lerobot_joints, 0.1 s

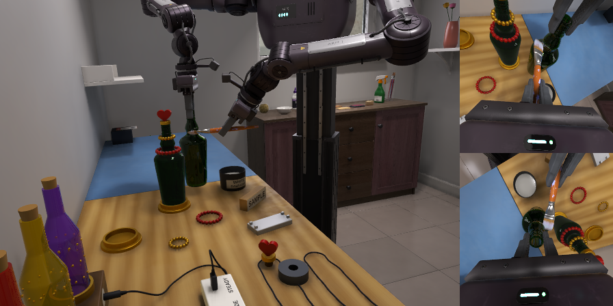R joints 103 74 -123 130 -72 -10 -152, 330 -289 267, 0 0 -100, 90 43 0, 26. L joints 51 19 -89 102 -39 -24 -104, 327 -173 217, 3 -66 -75, -94 -27 21, 10. Torso joints 930. Base. Camera 1203 327 429, -84 -47 -27, -47 88 -6
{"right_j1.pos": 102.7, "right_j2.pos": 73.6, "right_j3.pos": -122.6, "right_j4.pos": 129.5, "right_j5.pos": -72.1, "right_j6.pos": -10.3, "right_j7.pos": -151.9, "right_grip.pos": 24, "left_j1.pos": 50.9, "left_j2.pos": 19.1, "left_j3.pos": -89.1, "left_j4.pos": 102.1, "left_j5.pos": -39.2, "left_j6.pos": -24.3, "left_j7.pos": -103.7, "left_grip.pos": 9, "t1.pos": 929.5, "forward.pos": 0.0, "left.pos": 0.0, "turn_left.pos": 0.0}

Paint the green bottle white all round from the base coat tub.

{"right_j1.pos": 102.6, "right_j2.pos": 74.2, "right_j3.pos": -122.4, "right_j4.pos": 129.6, "right_j5.pos": -71.7, "right_j6.pos": -10.3, "right_j7.pos": -128.0, "right_grip.pos": 0, "left_j1.pos": 50.9, "left_j2.pos": 19.0, "left_j3.pos": -89.3, "left_j4.pos": 101.6, "left_j5.pos": -39.4, "left_j6.pos": -23.8, "left_j7.pos": -104.1, "left_grip.pos": 0, "t1.pos": 930.9, "forward.pos": 0.0, "left.pos": 0.1, "turn_left.pos": 0.0}
